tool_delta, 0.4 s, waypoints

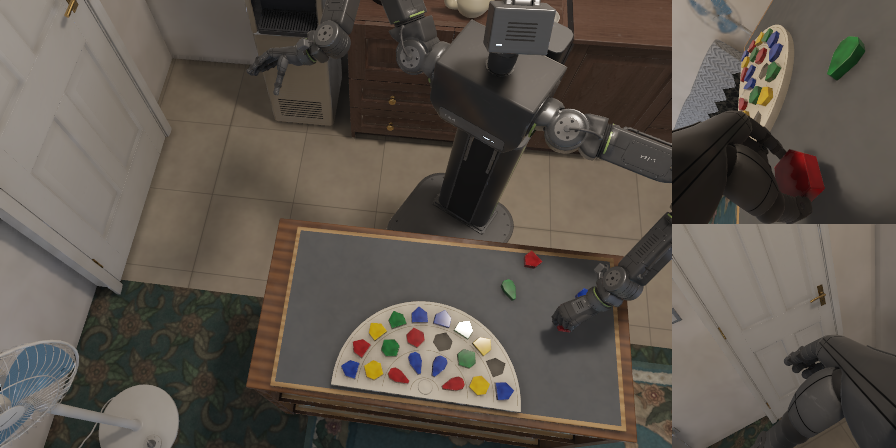R -234 1102 890, -59 53 -61, -69 6 72, 81, tips 13 -10 103, 18 89 104, 3 90 105, -11 90 102, -24 88 86. L 543 1489 370, 6 97 -25, 98 -1 17, 28, tips 12 -10 104, 13 -64 105, 6 -37 57, -8 -34 51, -18 -33 46. Base. Camera 1570, -4 91 41, 100 5 0

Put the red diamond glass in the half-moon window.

R500500501 L507400497500500498485t500488499i501511498m500500497r500499498l500500498 B500500500
